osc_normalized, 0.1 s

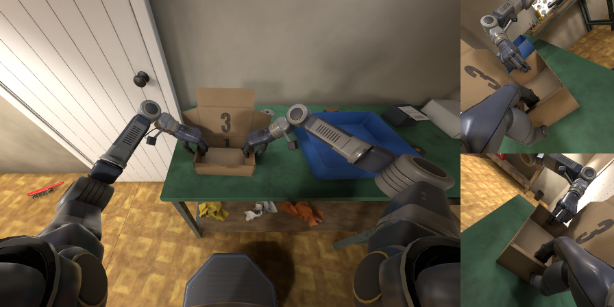R 521 -93 52, 1 11 -99, 5 99 11, 14, tips 15 36 123, 23 64 125, 6 64 125, -10 43 57, -22 42 51. L 537 139 52, 1 -15 -99, 5 99 -14, 31, tips 15 -23 125, 24 -69 125, 7 -70 126, -10 -40 66, -22 -39 59. Base. Head 0 50. Camera 109 1 553, 64 0 -77, 0 -100 0

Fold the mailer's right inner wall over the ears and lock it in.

[-0.006, 0.001, -0.026, 0.015, 0.000, 0.000, 1.00, 0.000, 0.000, 0.000, 0.000, 0.000, 0.000, 0.000, 0.000, 0.000, 0.000, 0.000, 0.000, 0.000, 0.000, 0.000, 0.000, 0.000, 0.000, 0.000, 0.000, 0.000, 0.35, 0.000, 0.000, 0.000, 0.000, 0.000, 0.000, 0.000, 0.000, 0.000, 0.000, 0.000, 0.000, 0.000, 0.000, 0.000, 0.000, 0.000, 0.000, 0.000, 0.000]
